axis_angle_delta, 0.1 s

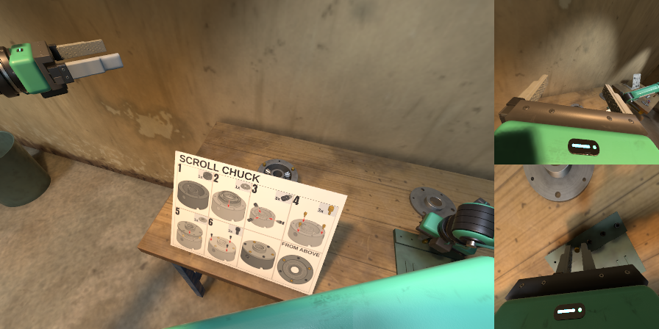R 290 -579 41, 20 -24 -95, -78 -62 -1, 19. L 577 149 508, 43 -90 -7, -89 -44 14, 110. Base. Camera 129 -16 691, 63 -12 -76, -19 -98 0

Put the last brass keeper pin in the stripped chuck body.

right position: 0.0 0.0 -0.2; rotation: -0.77 -0.54 -0.35 0.1
left position: 0.0 0.0 0.0; rotation: -0.56 -0.82 -0.05 0.1
base: 0.0 0.0 0.0
